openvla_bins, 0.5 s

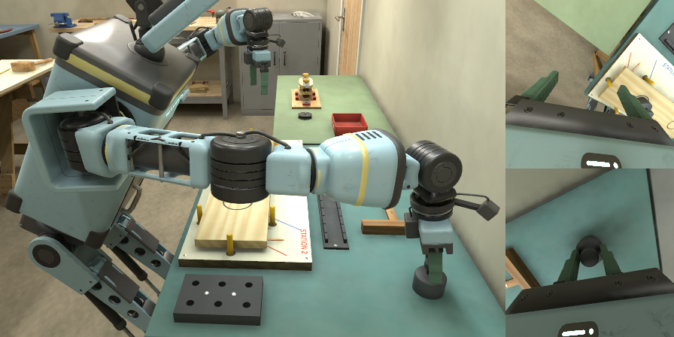R 329 182 765, 19 89 41, -22 44 -87, 38. L 20 -272 1387, 2 89 45, 28 42 -86, 110. Base. Camera 1406, -2 -89 -45

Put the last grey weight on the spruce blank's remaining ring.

128 119 124 128 128 128 0 128 128 128 128 128 128 255 128 128 128
